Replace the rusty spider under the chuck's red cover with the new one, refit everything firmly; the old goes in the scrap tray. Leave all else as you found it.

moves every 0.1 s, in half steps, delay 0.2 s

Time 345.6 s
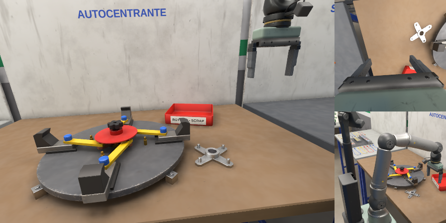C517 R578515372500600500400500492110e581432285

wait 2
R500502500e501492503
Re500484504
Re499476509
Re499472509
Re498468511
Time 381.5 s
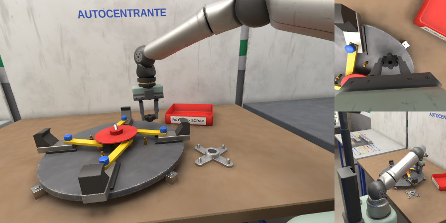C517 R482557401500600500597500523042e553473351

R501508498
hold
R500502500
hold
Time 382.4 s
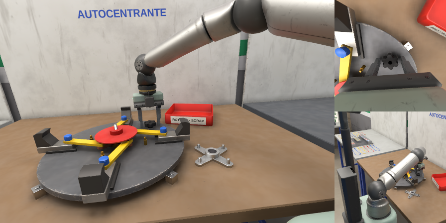C517 R482561401500600500597500523058e553474351

R500460500
R496428495
R478430470
R460450443
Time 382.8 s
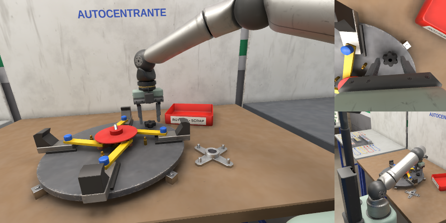C517 R481551400500600500597500522058e553470350

R445466425e480472479
R439474419
R439480419
R439482419
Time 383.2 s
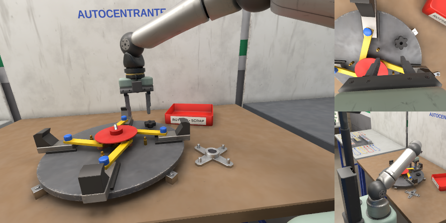C517 R469544383500600500597500523058e549463345

R448492428
R459504445498500499500
R478506470
R494502491
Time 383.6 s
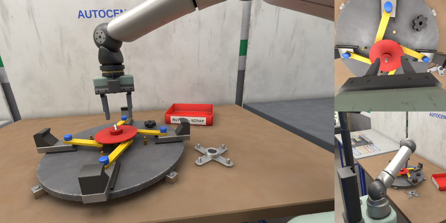C517 R459542370500600500597500523058e542461340

hold
hold
R500536500
R499566502
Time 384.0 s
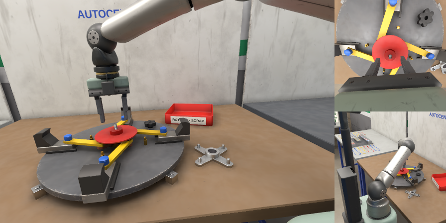C517 R459542368500600500597500523058e541461340

R499556502
R500528500
R500510500
R500506500
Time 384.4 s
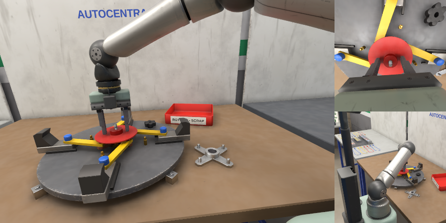C517 R458553369500600500597500523058e539465341

R500508500500500500460
R500508500500500500460
R500508500500500500460
R500506500500500500490
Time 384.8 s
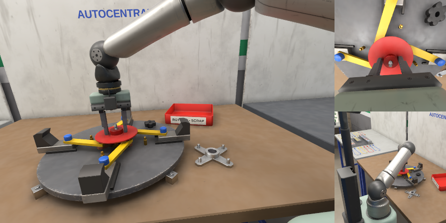C517 R458553369500600500597500523039e539465341

R502506501500500500490
R502506501500500500490
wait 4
R502484501
R502460501
R500436500
R504430500
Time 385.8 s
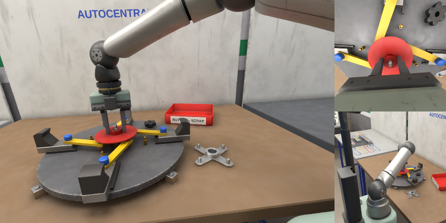C517 R459551369500600500597500523039e540463341

R534446514500506500500
R566470526500512500500e558470509
R587490534500516500500e569472514
R593500536498516499500
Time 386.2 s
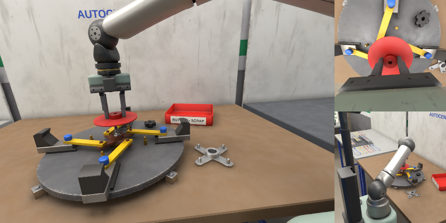C517 R464539371500600500598500520039e548456340

R593502535498516499500
R595504537500518500500
R597504538500518500500
R598504536500518500500
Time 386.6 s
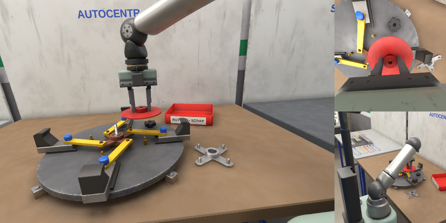C517 R484539379500600500600500507039e563450341

R595504537500518500500
R593502536501516498500
R595502537499516497500
R593506536498516499500
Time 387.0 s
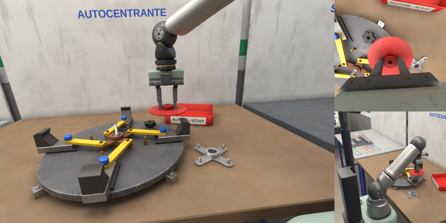C517 R506540387500600500600500493039e577445340

R590522533500516500500
R582540531500516500500
R564558525500512500500
R545572518500508500500e523534523
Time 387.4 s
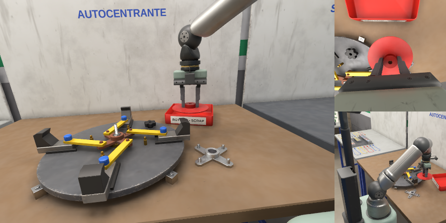C517 R526544394500600500598500481039e587446340

R523576509
R508574502
R498564499
R498552499
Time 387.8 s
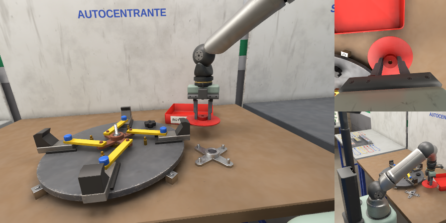C517 R534562398500600499597500476039e589454346

R500532500
R500518500
hold
hold
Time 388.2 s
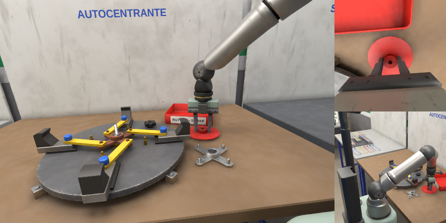C517 R534570398500600500597500476039e588458349

R501502498
hold
R500502500500500500517
hold
hold
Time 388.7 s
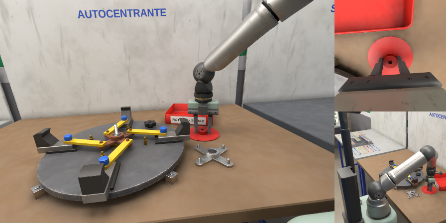C517 R534570398500600500597500476055e588458349

hold
R500498500
R500470500
R496440500500500500478
R474430501501500498500
R447436506503500499500
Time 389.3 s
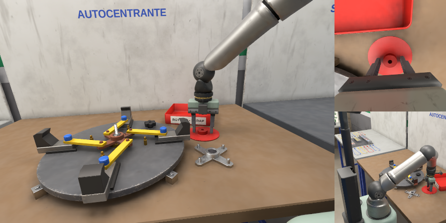C517 R534566398500600500597500476056e588454346

R425446508504500500500
R415456509505500499500
R405472510504500498500
R400486510504500498500
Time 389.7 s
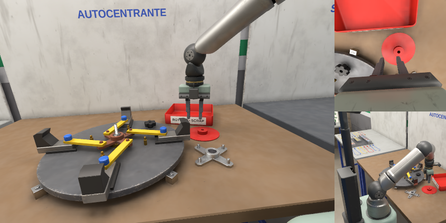C517 R521552399500600503597500476034e579451345

R400494510505500499500
R400494510507500500500
R400494510507500500500
R402494511505500499500
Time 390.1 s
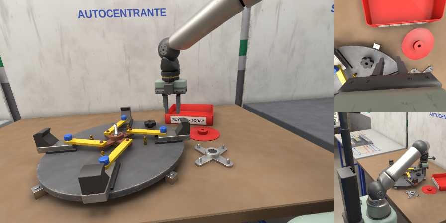C517 R499549401502600506597500476034e563457346

R402494511508500502500
R400494510509500505500e432546496
R399494511509500508500
R402500511508500507500
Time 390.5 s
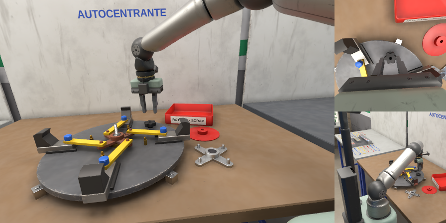C517 R477548403501599511597502476034e546467346

R418504508507500504500
R438510507
R467506504
R488502500502500501500
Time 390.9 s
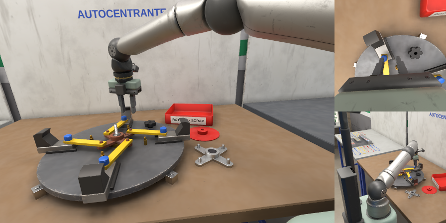C517 R458548405498599516597506476034e529480342

hold
hold
R502524501
R502544501
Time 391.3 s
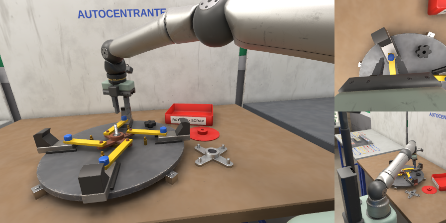C517 R455548406497599517597507476034e528481341

R501542503
R500524500
R500512500
hold
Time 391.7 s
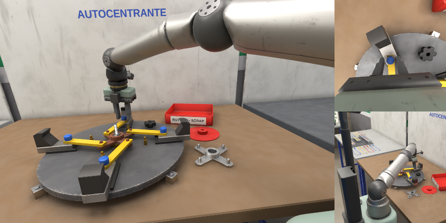C517 R455556406497599517597507476034e528484342

R500502500
R500500500500500500466
hold
hold
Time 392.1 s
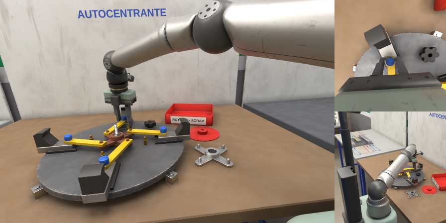C517 R455557406497599517597507476027e528485342

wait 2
R500494500
R500488500
R500482500
R500478500
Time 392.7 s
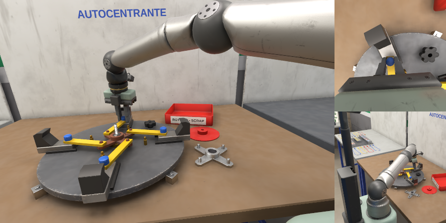C517 R455557406498599516597506476022e528485342

R498476499
R498490499
R500492500
hold
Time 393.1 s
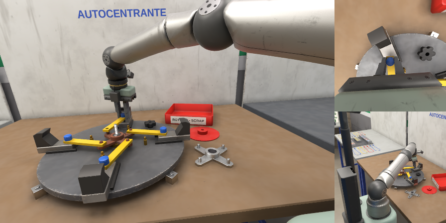C517 R455553406498599517597507476022e528483342

hold
hold
R498500499500514500500
R498502499500528500500
R498504499501532498500
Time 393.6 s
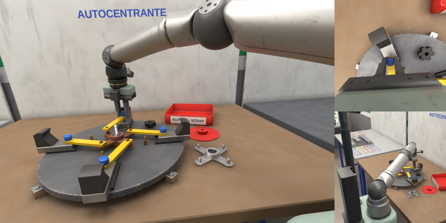C517 R455552406498599517596507474022e527483341

R498506499503532499500
R498510499507528497500
R499510502513524494500
R500510500514516492500
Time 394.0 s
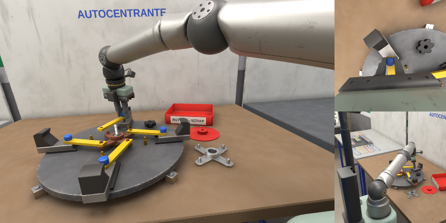C517 R455553406503598519587506452022e523486339

R499506502514508492500
R500504500511504493500
R500502500508502495500
R500500500504500498500
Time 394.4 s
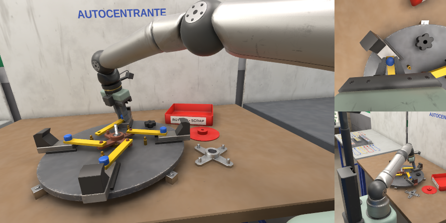C517 R455555406513595529582507443022e520486336

hold
hold
R500500500500500500512
hold
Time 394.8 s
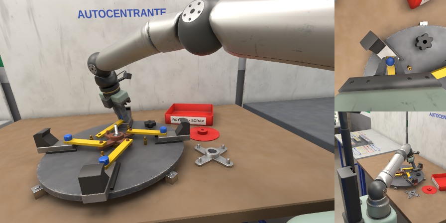C517 R455555406514594531582507444022e520485335

hold
R500502500
R500484500
R500454500
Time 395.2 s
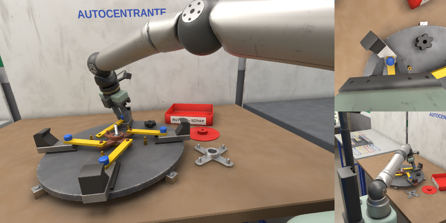C517 R455555406514594531582507444034e519486335

R516444486496514502500
R544462461490538505500
R570484442483556508500e566420519
R581496432482566510500e575422520
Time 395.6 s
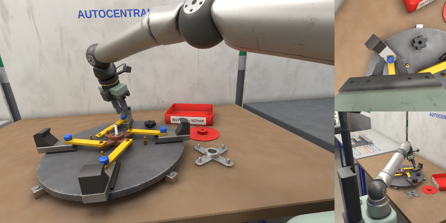C517 R458547404515595528577506437034e524476336

R582504430483570513500
R580506429484570514500
R582504430490572517500
R579504431493572519500
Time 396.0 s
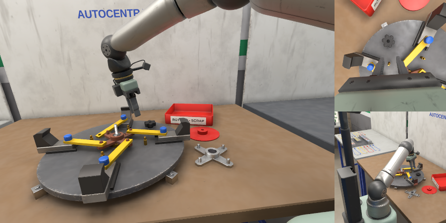C517 R475546389515598508537502407034e541458338

R572508439496566518500
R561514450500554516500
R541512467501536510500
R518504485500516504500
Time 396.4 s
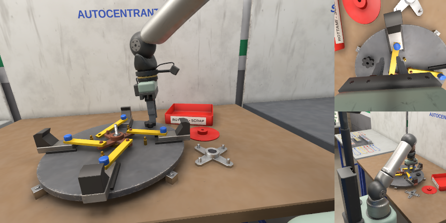C517 R493548374502600500482501402034e556441332

hold
R499500502498500499500
hold
hold
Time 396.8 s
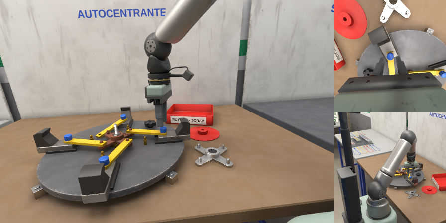C517 R495549372500600500475500403034e558440331

R500524500
R498546499
R500542500
R500524500
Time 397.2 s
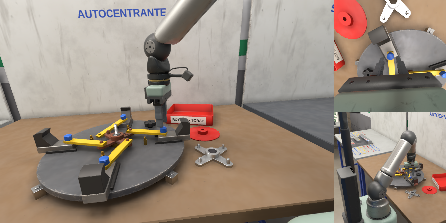C517 R495552372500600500475500403034e557442333

R500512500
hold
R500500500
R500500500500500500466
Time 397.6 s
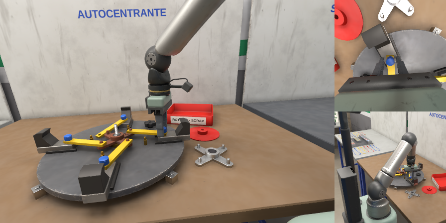C517 R495557372500600500475500403034e556444334

hold
hold
hold
hold
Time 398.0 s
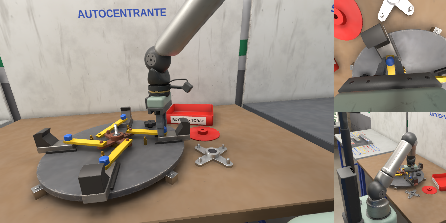C517 R495557372500600499475500403022e556444334

R499494502
R499486502
R499482502
R500482500
R500488500
R500488500
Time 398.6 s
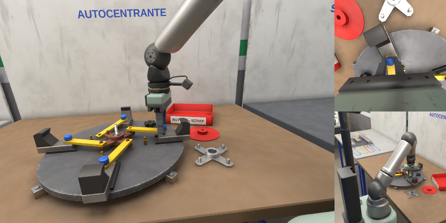C517 R495555372500600499475500403022e556442333

hold
R500496500
hold
R500498500502500501500
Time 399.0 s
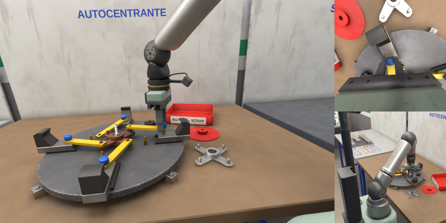C517 R495553372500600499475500403022e557442332

hold
hold
R500498500499514502500
R500500500500526500500
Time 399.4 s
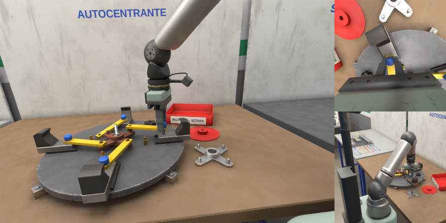C517 R495553372500600500475500403022e557441332

R500502500501530498500
R500504500498532496500
R500506500495528492500
R502508501493522489500
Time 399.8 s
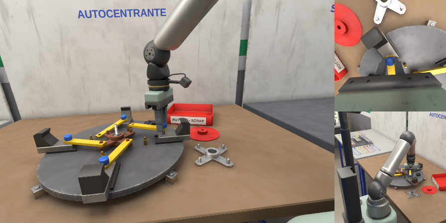C517 R495554372502600499454500411022e554441331

R500508500491514488500
R502508501491508488500
R500504500493502489500
R500502500495500492500
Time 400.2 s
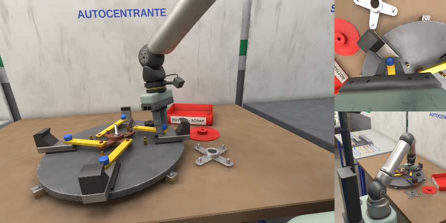C517 R495556372511599492444500417022e549446333

hold
R500500500
hold
hold
R500500500500500500512
